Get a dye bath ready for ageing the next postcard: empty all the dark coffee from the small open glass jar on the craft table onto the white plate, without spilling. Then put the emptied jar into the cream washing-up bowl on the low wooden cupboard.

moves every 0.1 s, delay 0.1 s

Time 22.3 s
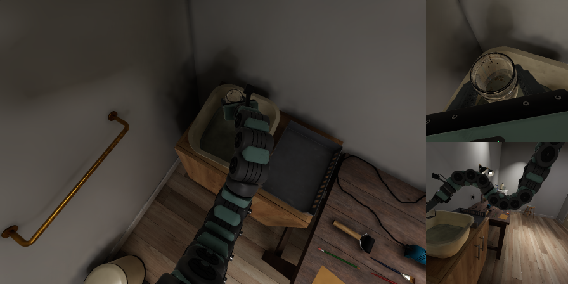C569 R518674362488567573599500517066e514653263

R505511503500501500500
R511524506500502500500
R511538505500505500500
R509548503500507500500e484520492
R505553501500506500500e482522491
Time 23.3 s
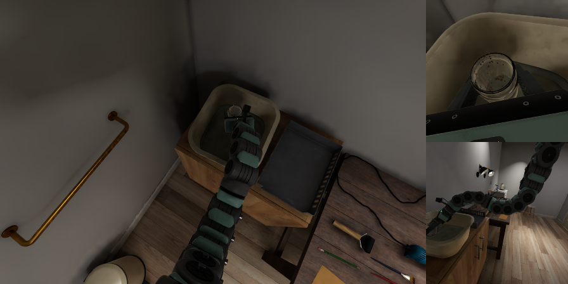C569 R523710365494567574600500508066e508667259

R500522498
R500517498
R500513499
R500511500
R500509500
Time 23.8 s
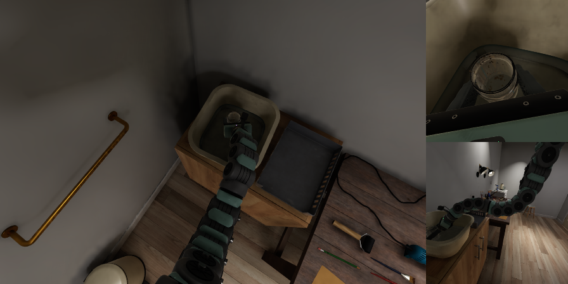C569 R523720365494567574600500508066e507669258

R500508499
R500506499
hold
hold
hold
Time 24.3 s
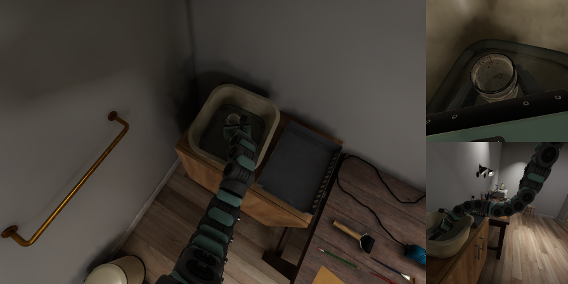C569 R523723365494567574600500508066e507670258

R500502500
R500504500
R500504500
hold
hold
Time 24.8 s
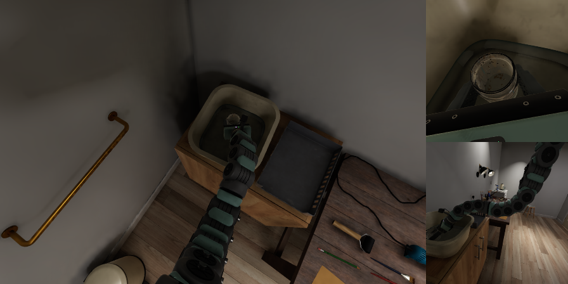C569 R523723365494567574600500508066e507670258

R499504499499500500528
hold
hold
hold
hold
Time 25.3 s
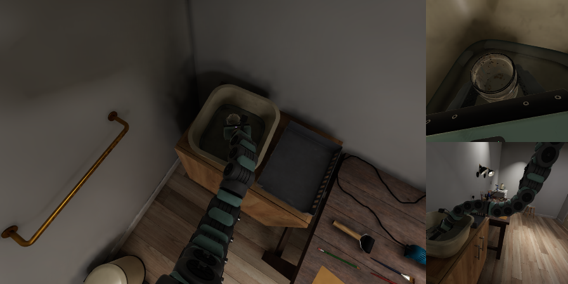C569 R523724364494567574600500508074e507670258

hold
hold
hold
R501492499500500500516
R502480497
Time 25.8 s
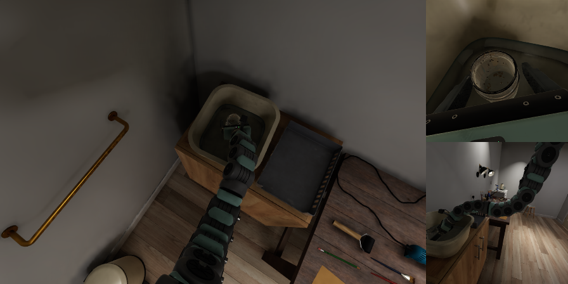C569 R523724364494568573600500508094e507670258

R503467494e504492493
R503459491
R505453488
R506451486
R507452485e507486494
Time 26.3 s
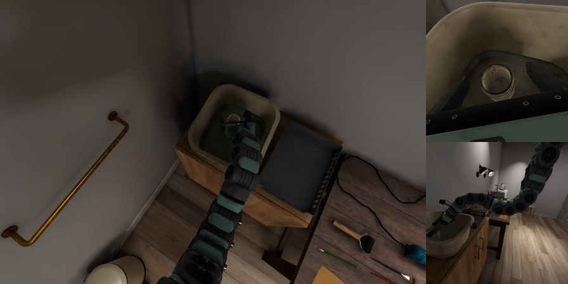C569 R525704360494568574600500508110e508665255

R507452485e509485496
R507457487e509486498
R505467489
R503480492
R502490497
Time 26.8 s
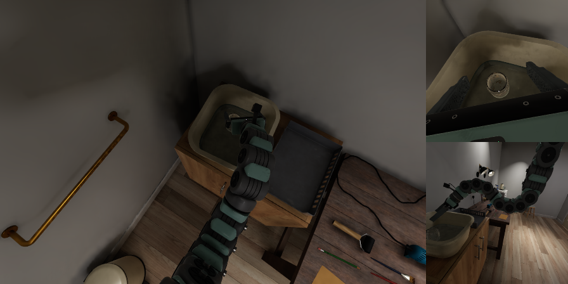C569 R528683353494567574600500508110e512658254

hold
hold
hold
hold
hold
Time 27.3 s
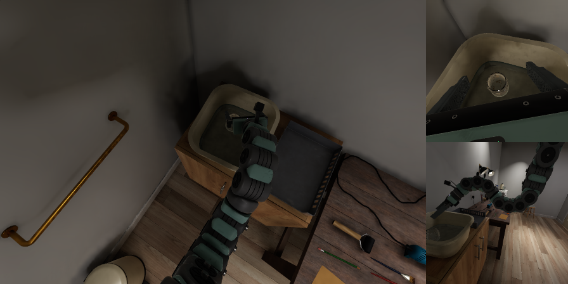C569 R528682352494568573600500508110e512658254

hold
hold
hold
hold
hold
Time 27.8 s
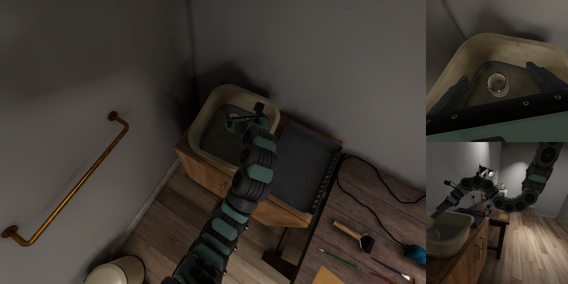C569 R528682352494567574600500508110e512658254

hold
hold
hold
hold
hold
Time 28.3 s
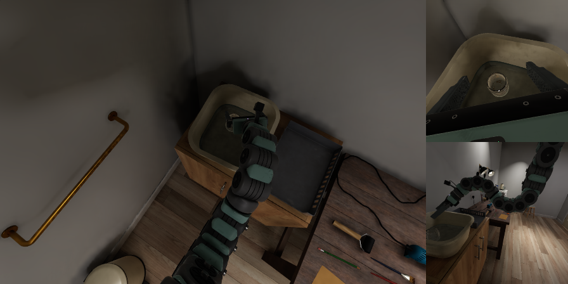C569 R528682352494567574600500508110e512658254

hold
hold
hold
hold
hold
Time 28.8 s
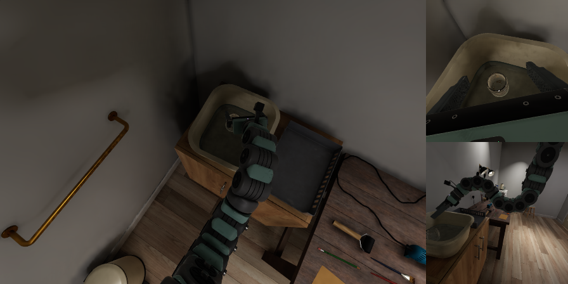C569 R528682352494567574600500508110e512658254

done
